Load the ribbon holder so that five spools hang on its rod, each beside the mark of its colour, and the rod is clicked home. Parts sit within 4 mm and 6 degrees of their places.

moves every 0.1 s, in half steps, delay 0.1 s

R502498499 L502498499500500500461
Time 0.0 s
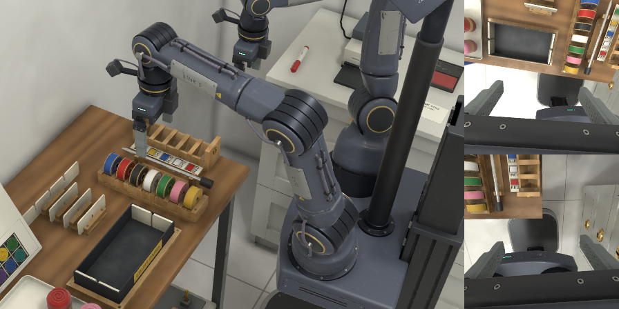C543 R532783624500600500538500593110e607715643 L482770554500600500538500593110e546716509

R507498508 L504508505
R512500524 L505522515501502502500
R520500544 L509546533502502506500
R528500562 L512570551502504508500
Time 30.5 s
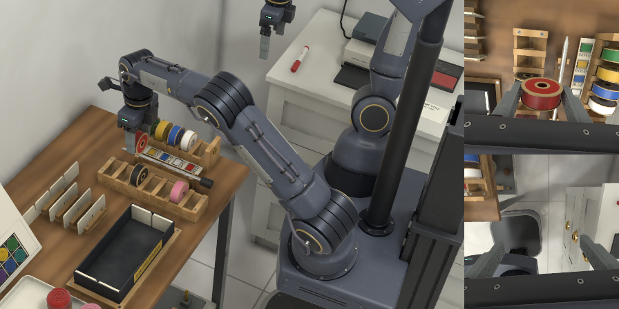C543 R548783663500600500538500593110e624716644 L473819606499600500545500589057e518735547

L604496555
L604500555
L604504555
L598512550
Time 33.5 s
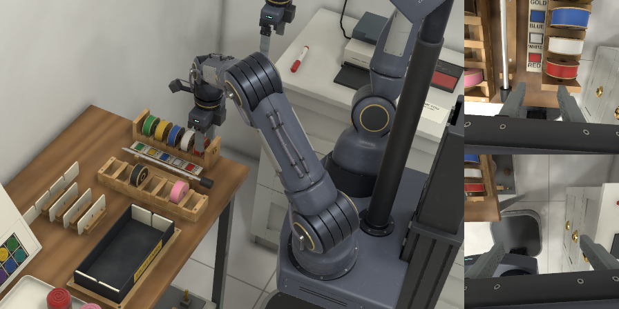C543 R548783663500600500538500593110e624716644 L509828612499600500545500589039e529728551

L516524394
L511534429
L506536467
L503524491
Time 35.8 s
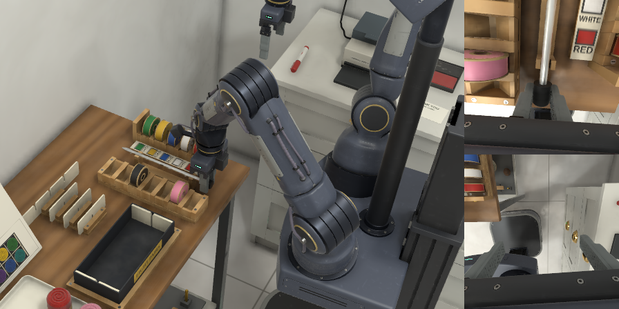C543 R548783663500600500538500593110e624716644 L512845594500600500545500589022e527727544

L511472494
L509474495
L505482496
L503492497
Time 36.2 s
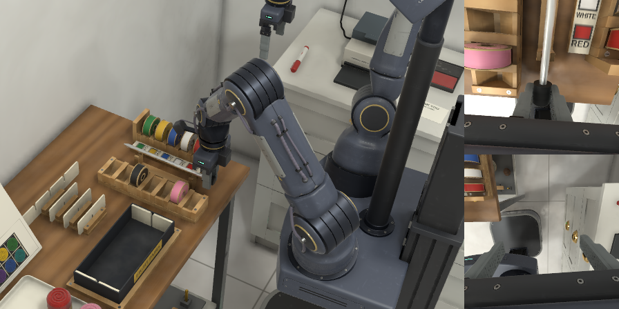C543 R548783663500600500538500593110e624716644 L513840593500600500545500589022e529725542

hold
hold
B496500500
B484500500
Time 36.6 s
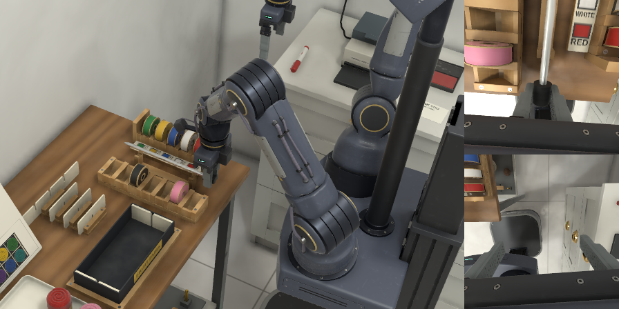C543 R548783663500600500538500593110e624716644 L514840593500600500545500589022e530724541

B469500500
B462500500
B467500500
B482500500
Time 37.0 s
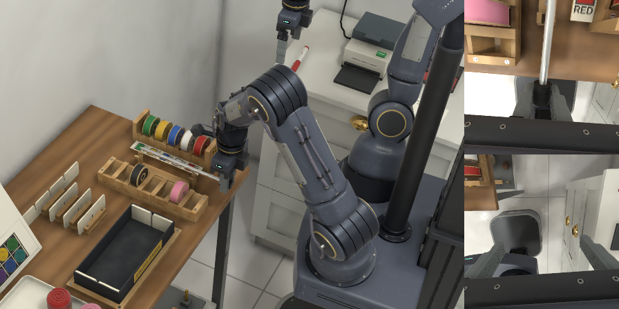C543 R561783658500600500538500593110e634716640 L526839588500600500545500589022e540724537

hold
hold
hold
hold
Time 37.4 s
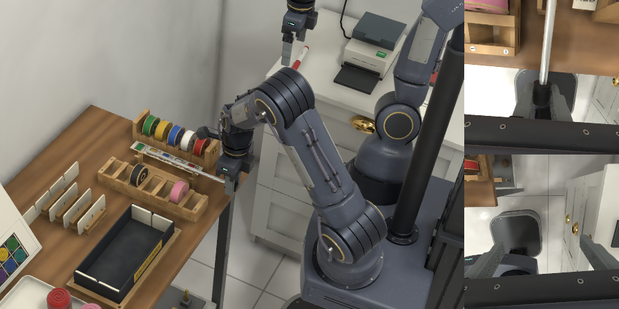C543 R562784657500600500538500593110e637716638 L527840587501600500545500589022e544724536

hold
hold
hold
L517500494
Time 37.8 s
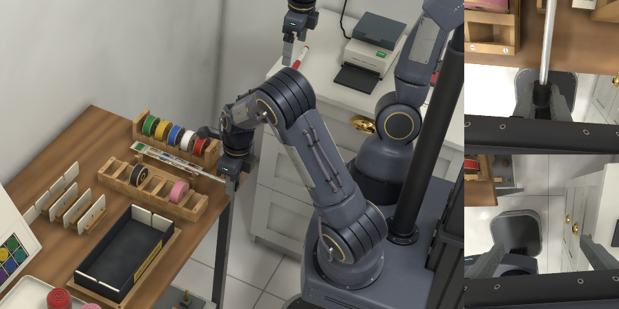C543 R562783657500600500538500593110e638716638 L527840587500600500545500589022e544724536

L541500491
L573500485
L597500481
L610502477
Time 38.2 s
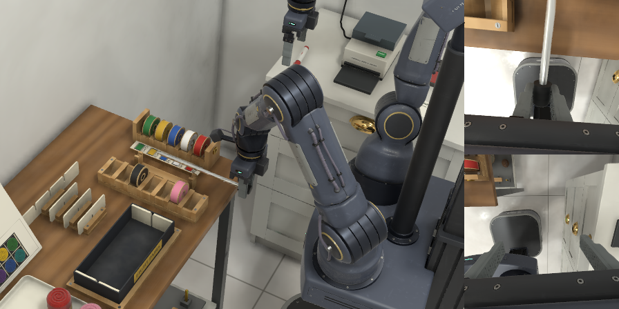C543 R562783657500600500538500593110e638716638 L538840585500600500545500590022e547722535

L614502476
L613502480
L612504489
L592506517
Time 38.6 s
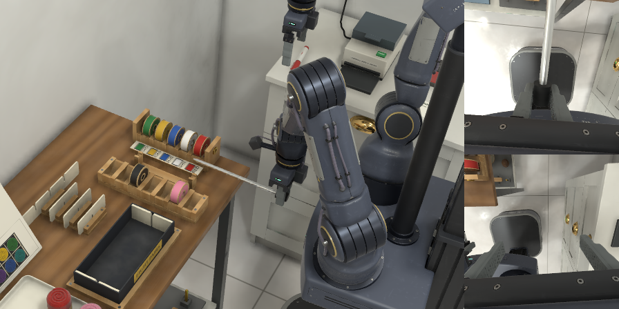C543 R562783657500600500538500593110e638716638 L561841581500600500545500589022e557718537

L567506544
L540504552
L524504543
L512502524
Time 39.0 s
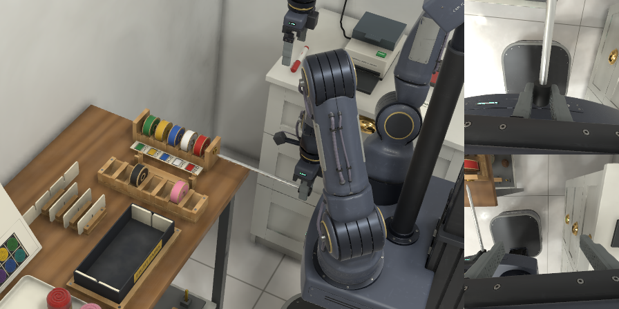C543 R562783657500600500538500593110e637716638 L574842591500600500545500589022e565719547

hold
hold
hold
L499498498
